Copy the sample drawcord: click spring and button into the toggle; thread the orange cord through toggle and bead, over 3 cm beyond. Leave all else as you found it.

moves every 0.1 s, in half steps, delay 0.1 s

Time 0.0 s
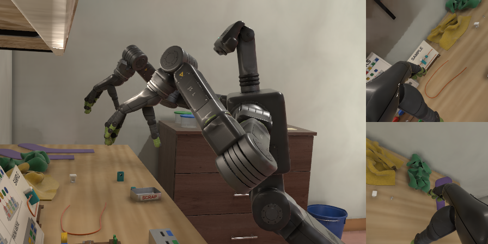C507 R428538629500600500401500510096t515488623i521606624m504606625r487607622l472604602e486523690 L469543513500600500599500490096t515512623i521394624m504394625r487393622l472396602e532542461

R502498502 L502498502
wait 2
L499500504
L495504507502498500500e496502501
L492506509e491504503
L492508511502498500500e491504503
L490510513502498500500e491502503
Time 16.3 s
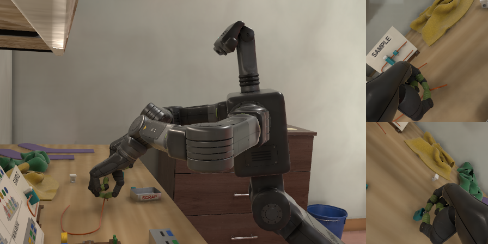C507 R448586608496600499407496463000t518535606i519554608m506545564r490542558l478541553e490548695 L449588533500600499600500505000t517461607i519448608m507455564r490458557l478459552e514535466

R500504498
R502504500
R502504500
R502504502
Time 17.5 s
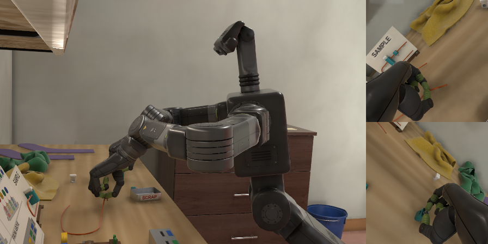C507 R448588607496600498407496463003t518533606i519557607m507545564r490542558l478541553e490549695 L449588533500600499600500505000t517461607i519448608m507455564r490458557l478459552e514535466

Rt500498500i499505500m500499503r500500502l500500502
Rt500501500m500499506l500499504
Rm500500506r500497504
Rt500501500m500500506r500497504l500500502
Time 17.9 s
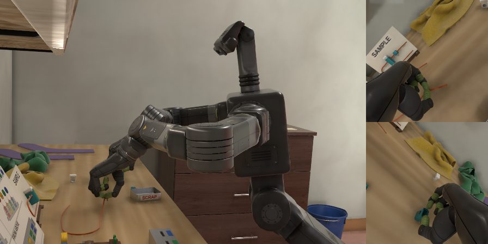C507 R448588607496600498407496463006t518532606i518562608m507544569r490541560l478540556e490549695 L449588533500600499600500505000t517461607i519448608m507455564r490458557l478459552e514535466

Rm500500504l500500502
Rm500500503r500500502
Rr500501503l501499503
R502496500l501499502
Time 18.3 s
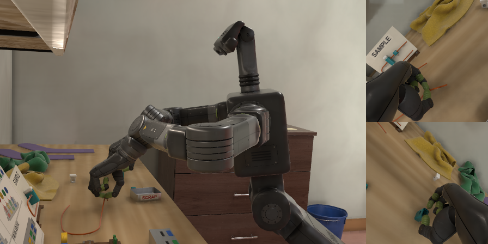C507 R448588607496600498407496463006t518532606i518562608m507544574r490539564l478540558e490549695 L449588533500600499600500505000t517461607i519448608m507455564r490458557l478459552e514535466

R502488500
R500480500t500497500i499503500
R490470498t499492500i498509500
R471466491500498500500t499492500i499508500
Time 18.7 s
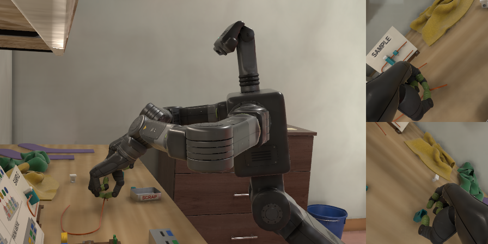C507 R447585607496600498407496463011t517529606i517565608m507544574r490540566l479539560e489547695 L449588533500600499600500505000t517461607i519448608m507455564r490458557l478459552e514535466

R440476480500496500500
R412490469500496500500
R398498465500496500500
R396498465500494500500
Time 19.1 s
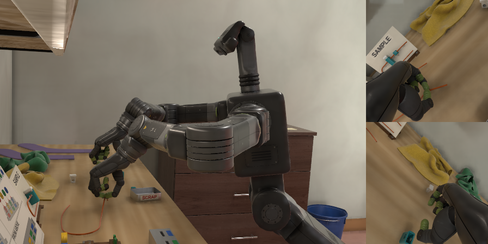C507 R431582601497600498408497461019t517523606i517570608m507544574r490540566l479539560e484544686 L448588533500600499600500505000t517461607i519448608m507455564r490458557l478459552e514535466

R402498468500494502500
R411498471
R436498479498498502500
R460498487500498502500
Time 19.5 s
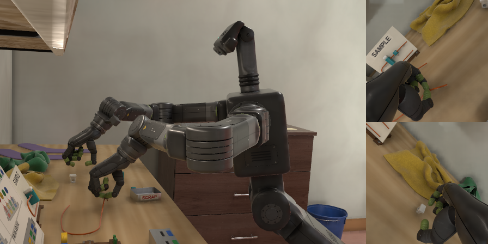C507 R413582595498600498409497458019t517523606i517570608m507544574r490540566l479539560e479543674 L448588533500600499600500505000t517461607i519448608m507455564r490458557l478459552e513535466

R483498495
hold
hold
hold
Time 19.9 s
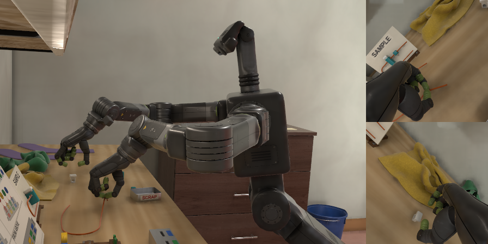C507 R411582594497600498410496457019t517523606i517570608m507544574r490540566l479539560e479542672 L449588533500600499600500505000t517461607i519448608m507455564r490458557l478459552e513535466

R502508502
R502518502498500502500
R502530502
R502532502t500503500i500497500e504526499
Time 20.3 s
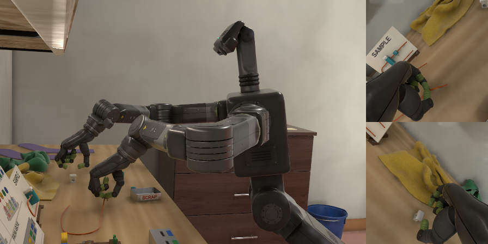C507 R411586595496600497410495457019t517523606i517570608m507544574r490540566l479539560e479545672 L449588533500600499600500505000t517461607i519448608m507455564r490458557l478459552e513535466

R502528502500500502500t501505500i501495500
R502520500
R502510500i500495500
Rt500502500i500495500
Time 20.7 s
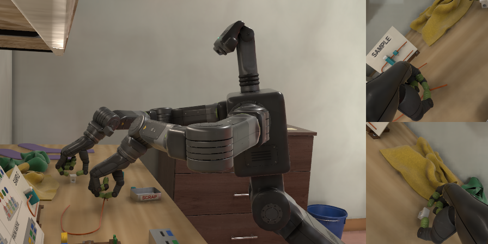C507 R410591594495600497410495457011t518528606i518565608m507544574r490540566l479539560e480548672 L449588533500600499600500505000t517461607i519448608m507455564r490458557l478459552e514535466

hold
Rt499500500i500499500
R502498502t500500499i500498499r500501499l500500499
Rt501502499i501497498m500500497r500500497l500500497
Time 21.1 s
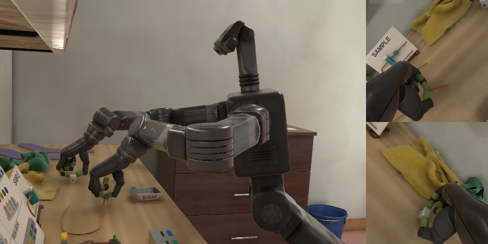C507 R411591594495600497410495457010t517528606i518563608m507544574r490540566l479539559e480548672 L449588533500600499600500505000t517461607i519448608m507455564r490458557l478459552e514535466

hold
Rt501504499i501496499m500500497r500500497
Rt500503499m500500497r500500497l501501498
R502496502m500500497l501501498
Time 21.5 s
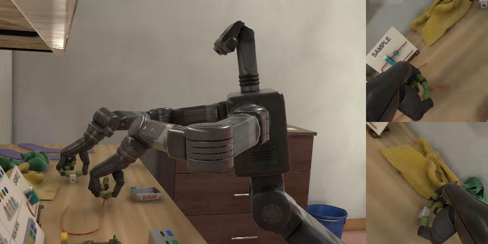C507 R410591595495600497410495457009t518530606i518563608m507544570r491540562l479540556e480548672 L449588533500600499600500505000t517461607i519448608m507455564r490458557l478459552e513535466

R502490502i500495498m500500497r500500497l500501498
R502482502m500500497l500500498
R502470500
R502462500m500500497r499501499l500501498
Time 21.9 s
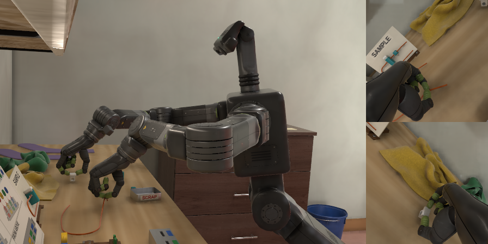C507 R410588595496600497410495458008t518530607i518563608m507544566r491540559l479540554e479547672 L448588533500600499600500505000t517461607i519448608m507455564r490458557l478459552e513535466

R502464500
R504474503
Rm500501500r500501499
hold
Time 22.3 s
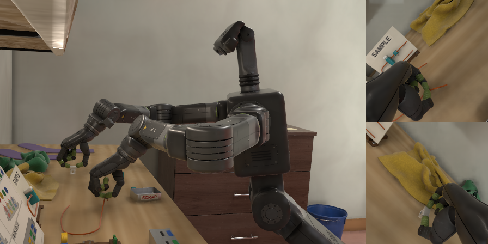C507 R411583595495600497410495457009t518530607i518563608m507544564r490541558l478541552e479544672 L449588533500600499600500505000t517461607i519448608m507455564r490458557l478459552e514535466

hold
R513496504
R531492511500502500500
R559490522
R582488530500504500500
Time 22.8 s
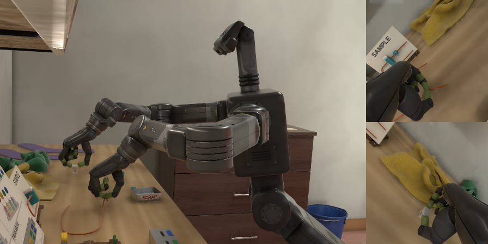C507 R414582596495600497409495458009t518530607i518563608m507545565r490541558l478541552e480544677 L448588533500600499600500505000t517461607i519448608m507455564r490458557l478459552e514535466

R600486535500506498500
R605484538500506498500
R607486538502504498500 L502498500
R600488535502504498500
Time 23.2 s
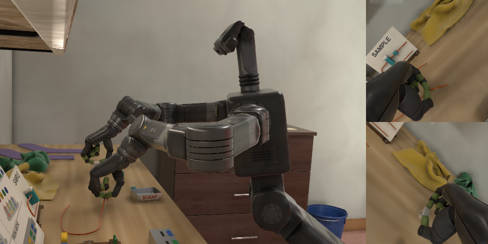C507 R434580603495600497408494461009t518530607i518563608m507545565r490541558l478541552e486543690 L449588533500600499600500505000t517461607i519448608m507455564r490458557l478459552e514535466

R577496527e519506532
R550502518500502498500
R525512510
R510516504
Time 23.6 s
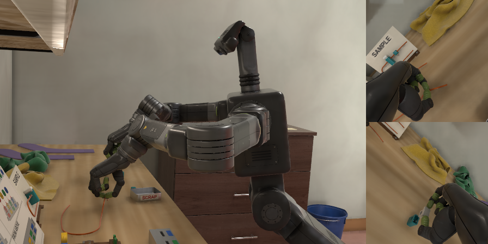C507 R448579607495600498407495463009t518530607i518563608m507545565r490541558l478541552e489545695 L449588533500600499600500505000t517461607i519448608m507455564r490458557l478459552e514535466

R504512501500500498500
R502502500
hold
hold
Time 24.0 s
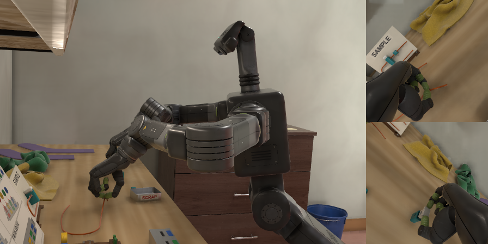C507 R448582607496600498407496463009t518530607i518563608m507545565r490541558l478541552e489546695 L449588533500600499600500505000t517461607i519448608m507455564r490458557l478459552e514535466

R502500502t499504497i501493497r500501499
R502504502t499506497i501492497m500500499l500500499
R501508504r500501499
R502508502t500507496i502490495
R502510502t501512494i503486493
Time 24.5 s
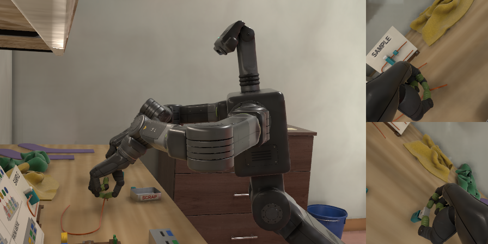C507 R448583608496600498407496463009t517530607i518563608m507545564r490542557l478541551e489546695 L449588533500600499600500505000t517461607i519448608m507455564r490458557l478459552e514535466

R502512500t501513493i503485492
R502514502t501515493i503484492m500500499
R502514502i502484491r500501499
R502514502
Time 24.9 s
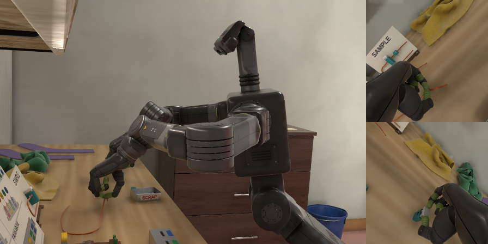C507 R448586608496600498407496463008t518530607i521562609m507545563r490542557l478541551e490548695 L449588533500600499600500505000t517461607i519448608m507455564r490458557l478459552e514535466

R502512500
R502512502
R502516502500498500500
R502514502
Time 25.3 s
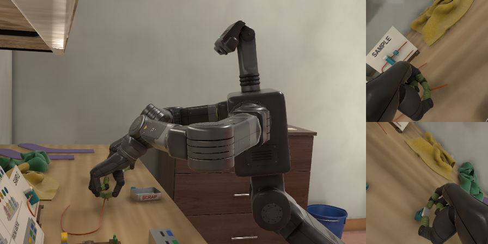C507 R448587607496600498407495463009t517530607i518562608m507545563r490543556l478541551e490549695 L449588533500600499600500505000t517461607i519448608m507455564r490458557l478459552e514535466

hold
R502506502
R502500502
R502492502
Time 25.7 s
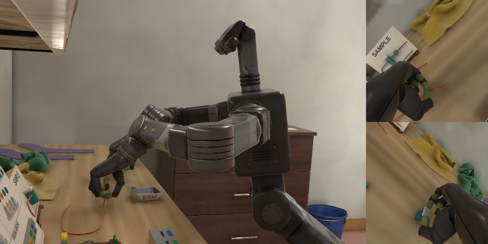C507 R448587607496600498407495462009t517530607i518563608m507545563r490543556l478541551e490549695 L449588533500600499600500505000t517461607i519448608m507455564r490458557l478459552e514535466

R504488503
R504488503
hold
hold
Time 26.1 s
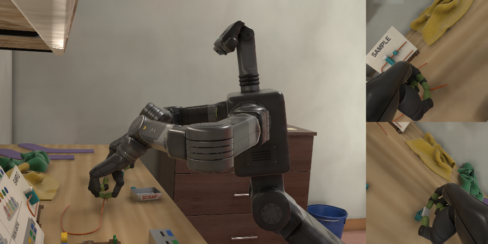C507 R448586608496600498407496462009t517530607i518562608m507545563r490543556l478541551e490548695 L449588533500600499600500505000t517461607i519448608m507455564r490458557l478459552e514535466

hold
R502502500t502514493i503486493
R502506500t502509495i502490495
R502506500t501503499i500496499
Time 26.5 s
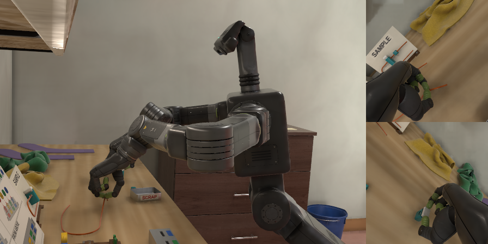C507 R448586608496600498407496462008t517530607i520562609m507545563r490543556l478541551e490548695 L449588533500600499600500505000t517461607i519448608m507455564r490458557l478459552e514535466

R502504502t499499500i498501500
Rt499498500i499502500
Rt499497500i499502499
Rt500497501i500502500
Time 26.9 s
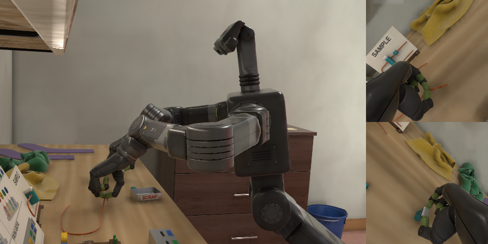C507 R448587608496600498407495462011t517528607i518564609m507545563r490543556l478541551e490548695 L449588533500600499600500505000t517461607i519448608m507455564r490458557l478459552e514535466

Rt499495500i499506500m500500502r500499501l500499501
Ri499506500m500499506r500500503l500499504
Rt500498499i499504499m500498507r500498506l500499503
Rm500499507r500499503l501499506
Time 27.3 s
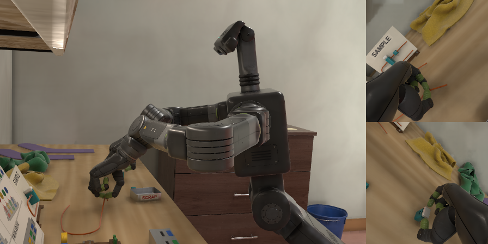C507 R448587608496600498407496462018t516523607i517570608m507544567r490543558l478540554e490549695 L449588533500600499600500505000t517461607i519448608m507455564r490458557l478459552e514535466

Rm500500505r500497504l501499504
Rm500500504r500498504l501499504
R502496500
hold
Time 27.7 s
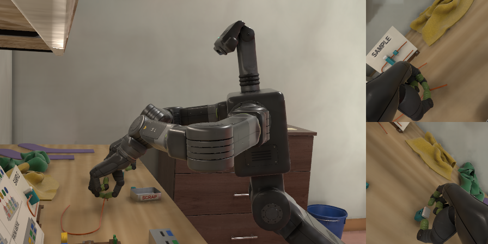C507 R448587608496600498407496462018t517524607i517570608m507543573r490539564l479539559e490548695 L449588533500600499600500505000t517461607i519448608m507455564r490458557l478459552e514535466

R502494500r500501501
R502484502r500501501
R502472498498500500500t500503500i500497500r500501501
R514472478492502497500t500502499i500498499
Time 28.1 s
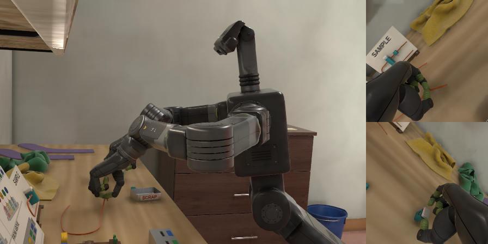C507 R448585607496600498407496462018t517524607i517570608m507543574r490540565l479539559e490547695 L449588533500600499600500505000t517461607i519448608m507455564r490458557l478459552e514535466

R528482454483502493500t500504499i500496499m500500497r500500498l500500498
R540502430475502492500t500499500i500499500m500501500r500500501l500500501
R547514414469504489500t500501500i500498500m500501500r499500500l500500499
R549520411469504489500i500500501m500500502r500500501l500500501
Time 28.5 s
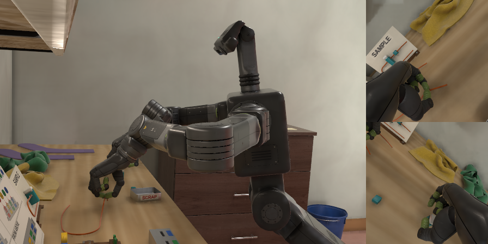C507 R454583596501599485407495464014t517526606i517567607m507544573r490540565l479539559e487552689 L449588533500600499600500505000t517461607i519448608m507455564r490458557l478459552e514535466

R546516420471502489500i500499500
R536512441477502492500i500501500
R522506463485502495500
R511502484
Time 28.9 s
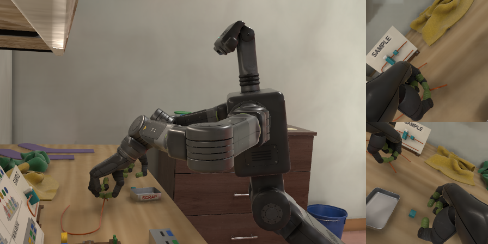C507 R462587581507594468406496467013t517527606i517567607m507543574r490540566l479539559e486559682 L449588533500600499600500505000t517461607i519448608m507455564r490458557l478459552e514535466

hold
hold
hold
R502508498500498500500
R503518492
